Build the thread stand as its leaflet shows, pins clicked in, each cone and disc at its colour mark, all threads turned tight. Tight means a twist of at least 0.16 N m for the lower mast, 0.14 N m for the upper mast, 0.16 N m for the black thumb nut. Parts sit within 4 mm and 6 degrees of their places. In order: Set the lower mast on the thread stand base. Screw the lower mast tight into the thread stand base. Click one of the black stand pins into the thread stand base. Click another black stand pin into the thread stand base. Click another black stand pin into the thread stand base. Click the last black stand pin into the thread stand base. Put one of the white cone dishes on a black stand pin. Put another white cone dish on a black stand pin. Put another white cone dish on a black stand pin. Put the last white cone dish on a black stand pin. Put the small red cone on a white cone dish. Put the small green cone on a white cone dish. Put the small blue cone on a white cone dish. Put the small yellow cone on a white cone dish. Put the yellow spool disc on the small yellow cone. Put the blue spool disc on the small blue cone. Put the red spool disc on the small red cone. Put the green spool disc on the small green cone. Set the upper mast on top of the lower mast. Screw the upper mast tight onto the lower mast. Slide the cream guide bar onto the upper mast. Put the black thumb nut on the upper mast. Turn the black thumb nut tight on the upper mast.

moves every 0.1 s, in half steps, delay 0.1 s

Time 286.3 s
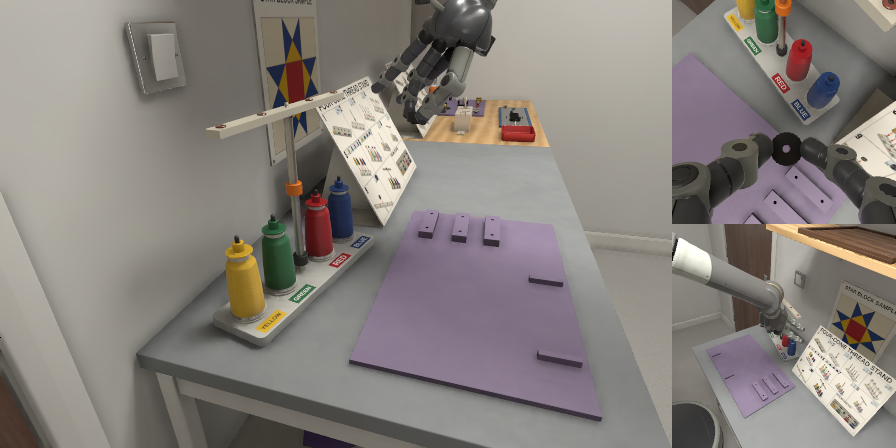C526 R532530425452586482464500593022t500479678i530617663m500524679r470624658e639432384

R411458480500462500500
R409462475500462500500
R408468472499464502500
R407476468499466502500
R408480466500470500500
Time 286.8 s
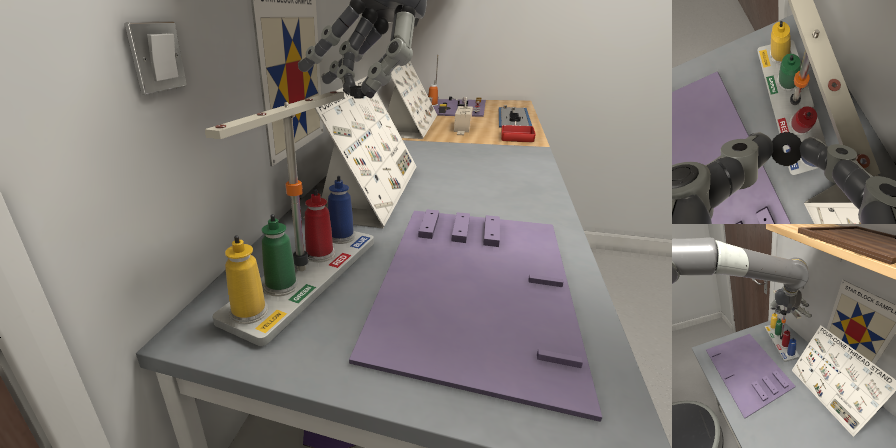C526 R508519418462586465433500574022t500479678i530617663m500524679r470624658e619445393

R414486462500474500500
R423490461501476503500
R437494465501482503500
R452494469500488500500
R472496479500494500500
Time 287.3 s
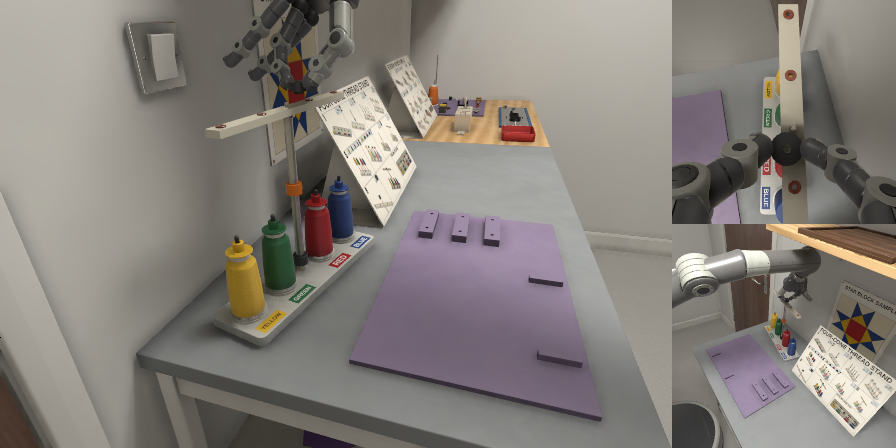C526 R486515408471586457417500555022t500479678i530617663m500524679r470624658e593463391

hold
hold
R501498503499500502500
R498500499
hold
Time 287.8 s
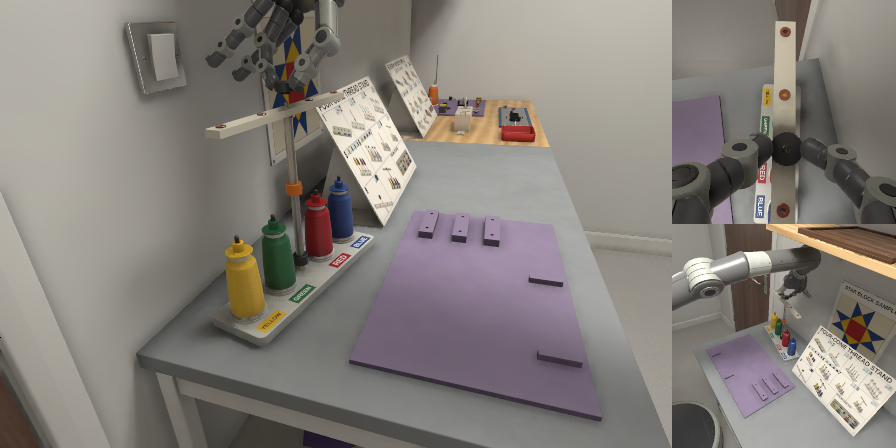C526 R482515405473586456415500553022t500479678i530617663m500524679r470624658e588466389

R502502501
R502506501
R501508498
R501506498
R502506501
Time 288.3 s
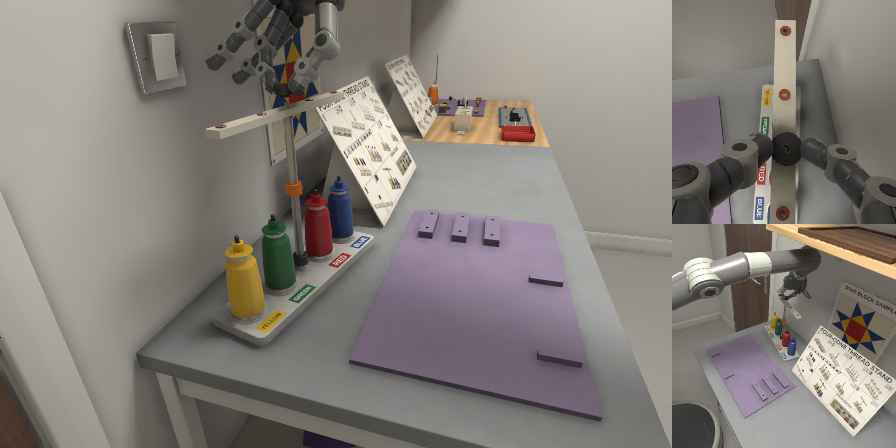C526 R482516405472585456415500553022t500479678i530617663m500524679r470624658e588466389

R501510503
R500512500
R500510500
R500504500
R500502500
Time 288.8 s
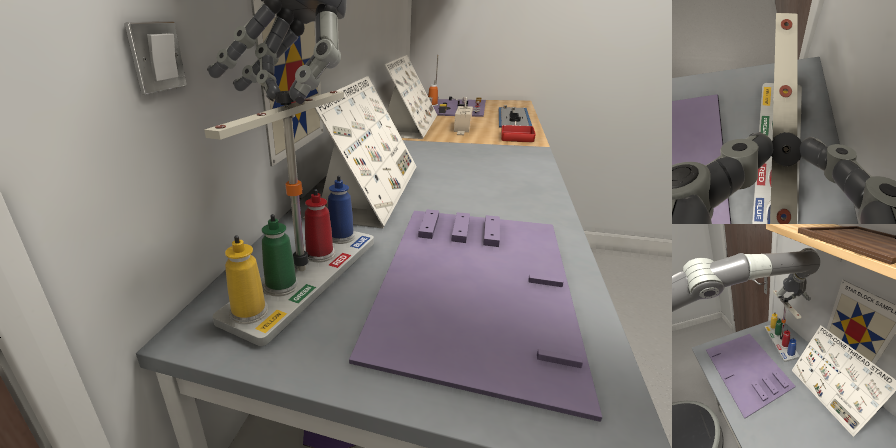C526 R483518405472585456415500553022t500479678i530617663m500524679r470624658e589466390

hold
hold
R501502498500520500500
R502502496500542500500e564436507
R504500495500550500500i500502498
R502502494500556500500
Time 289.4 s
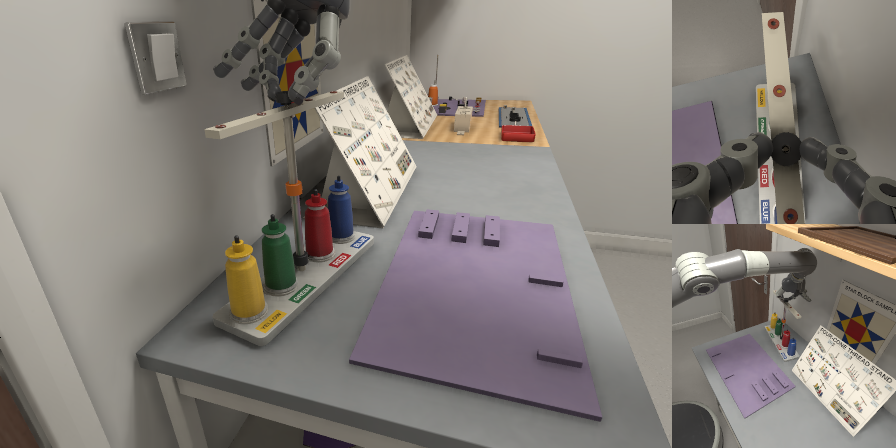C526 R483519405466586461424500565022t500478678i530617663m500523679r470624658e596459391

R502502494500566500500
R503500493502572501500i500503498
R499502491502572501500i500503498e522424422
R499502491500570500500
R500502494501568498500
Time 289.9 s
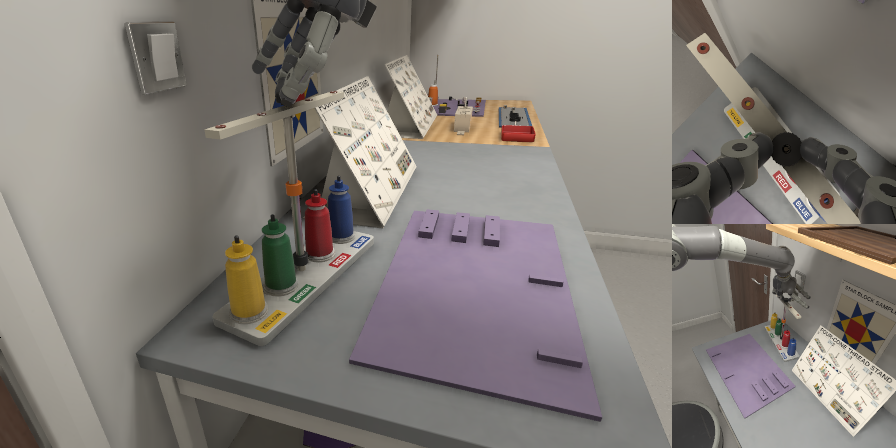C526 R483519404450586488476500597022t500479678i530617664m500524679r470624658e608439379

R498502495501564498500
R496502494503562499500
R496502494503562499500
R496502494503562499500
R494502493503564499500
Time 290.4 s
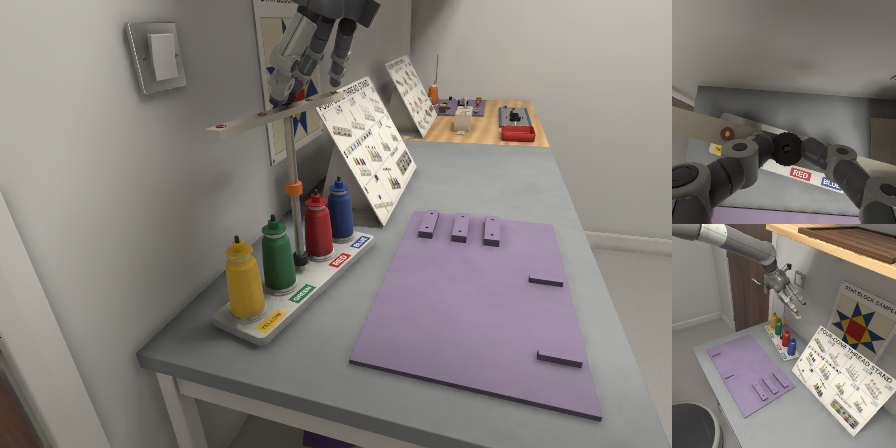C526 R483519403452586518537501593022t500479678i530617664m500524679r470624658e604430358

R493502495503568499500
R493502495501572498500
R493502497501578498500
R490502498503580497500e422556459
R490502498503582497500
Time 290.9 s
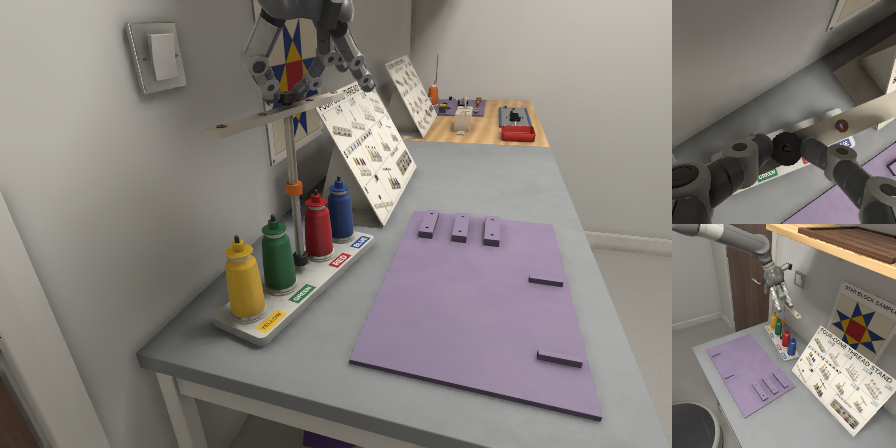C526 R482519403473586543586502550022t500479678i530617664m500524679r470624658e591435341

R491502501503576499500
R494502500501564498500
R496500500501556498500
R496502500501540498500
hold
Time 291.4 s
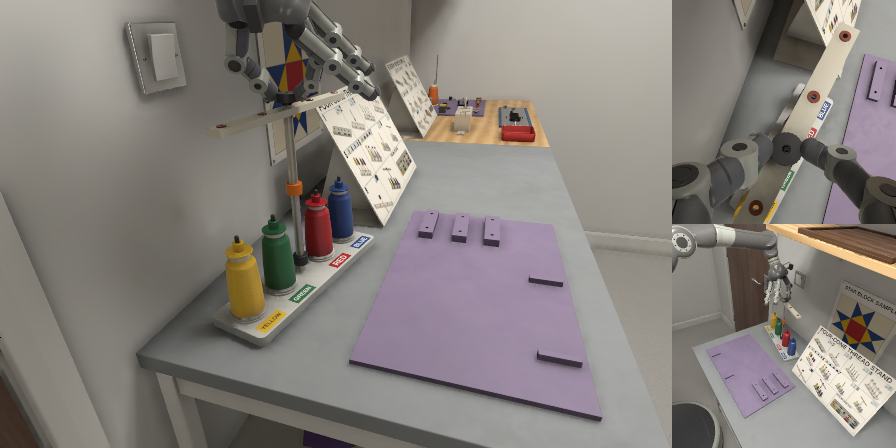C526 R481518403506586551599501487022t500479678i530617664m500524679r470624658e571455338

hold
R501502498501500498500
hold
Ri500502498
Rt500502499i500501499m500497499r500501499
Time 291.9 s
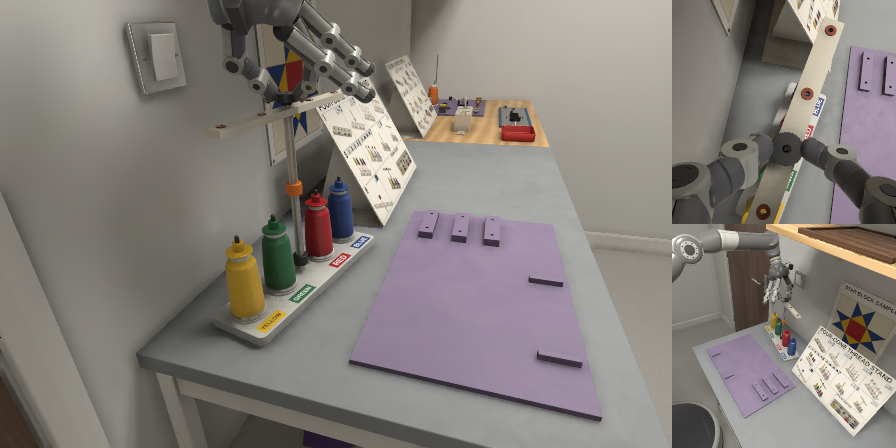C526 R481519403511586551598500479022t500479678i530617664m500524679r470624658e567460338

Rt500499500i500501500m500501500r500501500
Rt500498500i500501499m500502500
Rt500497500m500503500
R502500501500486500500t500496500m500504500
R506496502500464500500t500490499i500503498m500507500
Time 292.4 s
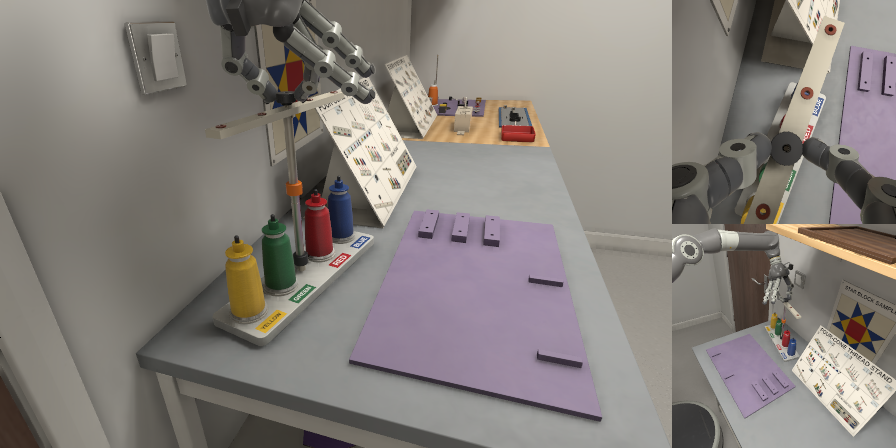C526 R481519403511586550598500479025t500477678i530616664m500526679r470623658e567460338

R509492499499450502500t500493498i500506496m500503499
R509494499499442502500t500496498i500506495m500499499r500501499
R506498500500426500500i500505496
R508498501500416500500
R508496501497416501500t500501500i500503497r500502498
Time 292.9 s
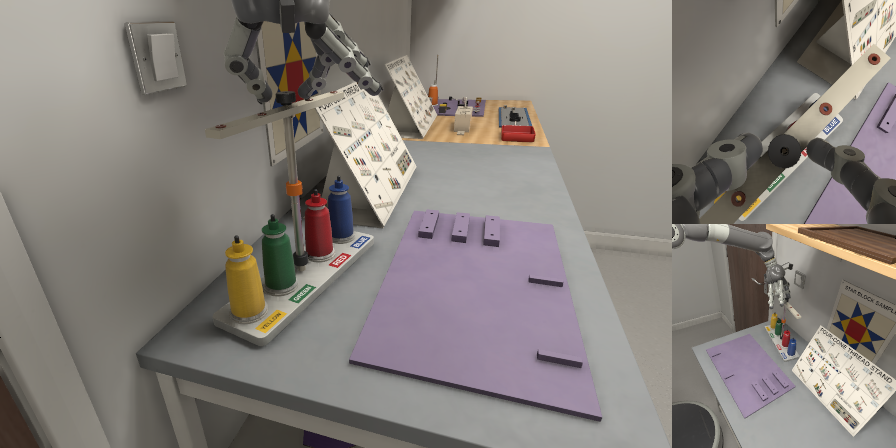C526 R481519404486586550596499529036t500470676i530621660m500529678r470623659e583440338

R506496502497418501500e575456560
R502498505497426501500
R504498506497434501500r500503497
R505498504497436501500
R502498505497438501500
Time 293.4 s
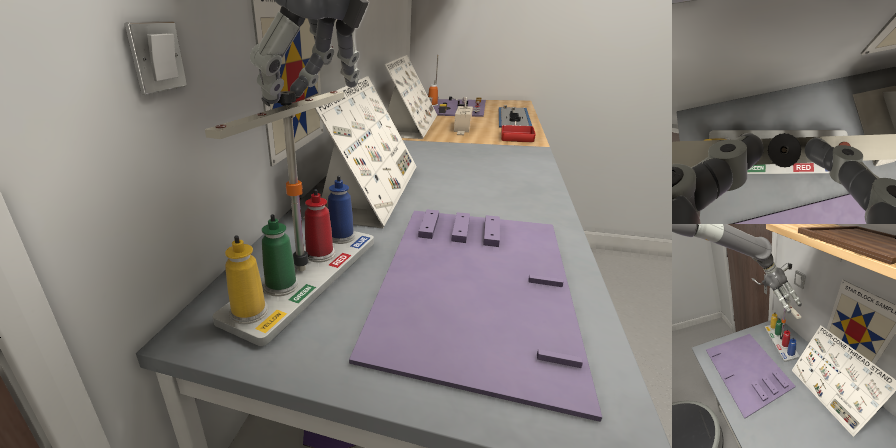C526 R482518404457586528552499585034t500471676i530624657m500528678r470622659e601430352

R501500509497438501500
R501500509497438501500
R500498506497436501500e516534587
R500498506497434501500
R500500511497430501500
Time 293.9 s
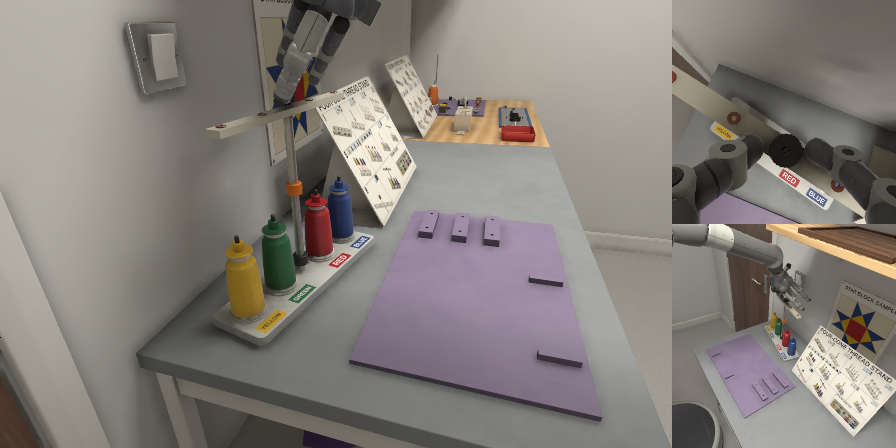C526 R483518404449586499495499600034t500471676i530624657m500528678r470622659e607434371

R496500509496426500500
R496502509496426500500
R497504507497436501500
R498502504498446499500
R497500503498450499500
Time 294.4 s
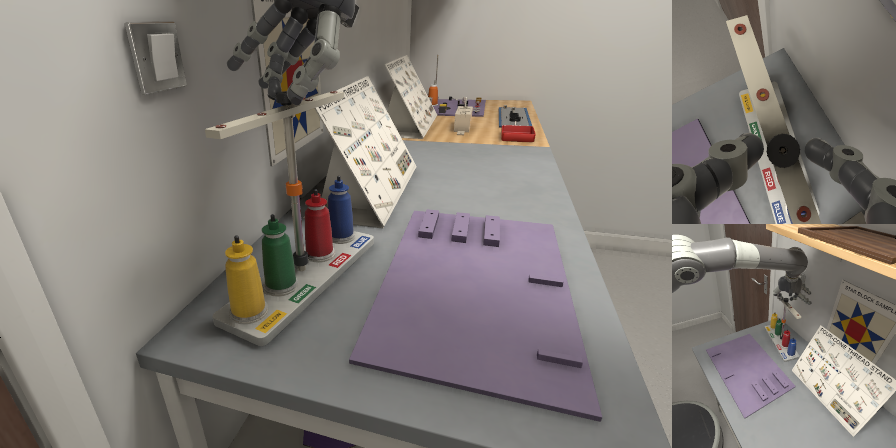C526 R482519405461586467435499576034t500471676i530624657m500528678r470622659e600452388

R497502503498456499500
R497504503498476499500
hold
R503498499
hold
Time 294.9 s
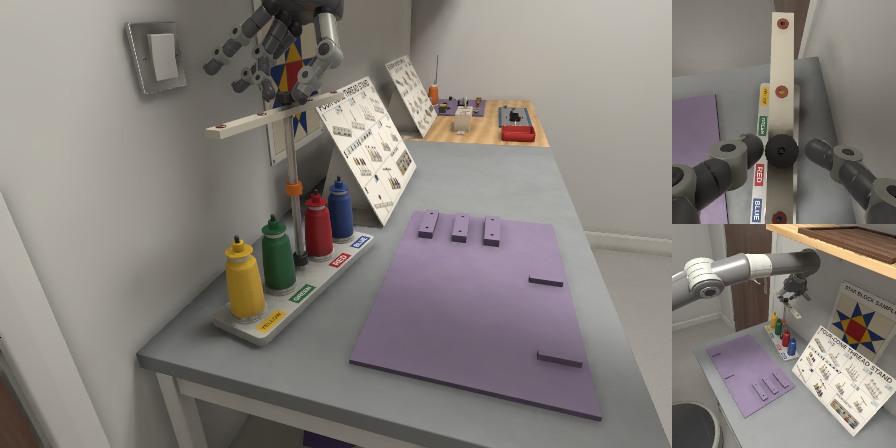C526 R482519405472586456415499553034t500471676i530624657m500528678r470622659e588466389

Rt500503501i500502498m500498501r500502498
hold
Rt500503501m500497501
Rt500504500m500496499r500502498
Rt500505500m500496499r500502498
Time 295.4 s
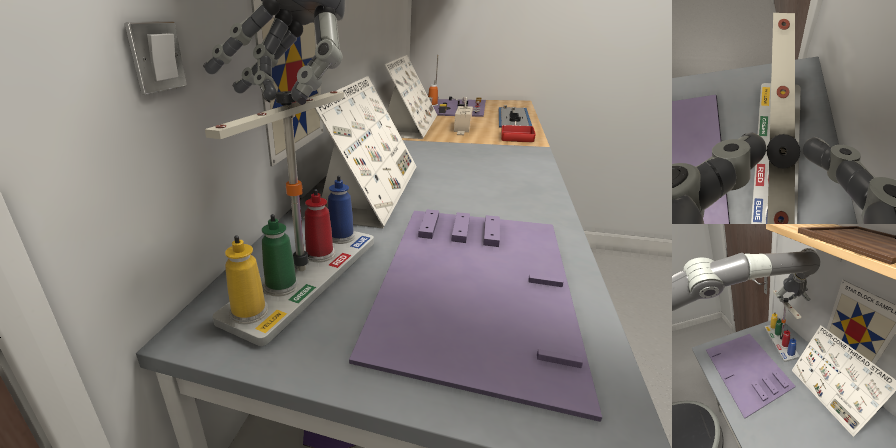C526 R482519405472586456415500553029t500473677i530626655m500526679r470621660e588466389

Rt500505499m500496499r500502498
Rt500505500m500497500r500502498
Rt500505500r500502498
Rr500502498
Rm500497499r500502498
Rm500496499r500502498
Rr500502498
Rr500502498
R500500500500504500500
